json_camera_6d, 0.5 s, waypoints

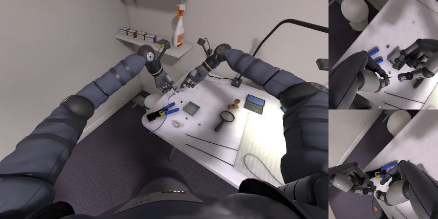R 98 -123 572, -67 74 -7, -18 -7 98, 7, tips 15 31 124, 16 62 125, 7 44 74, -10 40 66, -22 39 60. L 62 -99 567, 72 67 17, 18 6 -98, 0, tips 15 -39 125, 17 -52 126, 6 -44 68, -10 -42 60, -21 -40 54. Base. Head -6 52. Camera 1319, 0 -62 -78
{"right": {"position": [0.098, -0.123, 0.572], "rotation": [-0.724, -0.667, -0.178, -0.179, -0.067, 0.982], "gripper": 0.007, "thumb": [0.015, 0.031, 0.124], "index": [0.016, 0.062, 0.125], "middle": [0.007, 0.044, 0.074], "ring": [-0.010, 0.040, 0.066], "little": [-0.022, 0.039, 0.060]}, "left": {"position": [0.062, -0.099, 0.567], "rotation": [0.671, -0.738, 0.074, 0.177, 0.063, -0.982], "gripper": 0.000, "thumb": [0.015, -0.039, 0.125], "index": [0.017, -0.052, 0.126], "middle": [0.006, -0.044, 0.068], "ring": [-0.010, -0.042, 0.060], "little": [-0.021, -0.040, 0.054]}, "base": [0.000, 0.000, 0.000], "head": [-0.099, 0.901]}

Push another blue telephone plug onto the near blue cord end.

{"right": {"position": [0.089, -0.112, 0.569], "rotation": [-0.724, -0.667, -0.178, -0.179, -0.067, 0.982], "gripper": 0.006, "thumb": [0.015, 0.031, 0.124], "index": [0.015, 0.062, 0.125], "middle": [0.007, 0.044, 0.074], "ring": [-0.010, 0.040, 0.065], "little": [-0.022, 0.039, 0.060]}, "left": {"position": [0.062, -0.099, 0.567], "rotation": [0.671, -0.738, 0.074, 0.177, 0.063, -0.982], "gripper": 0.000, "thumb": [0.015, -0.046, 0.123], "index": [0.018, -0.047, 0.124], "middle": [0.006, -0.044, 0.067], "ring": [-0.010, -0.042, 0.060], "little": [-0.021, -0.041, 0.054]}, "base": [0.000, 0.000, -0.001], "head": [-0.098, 0.902]}
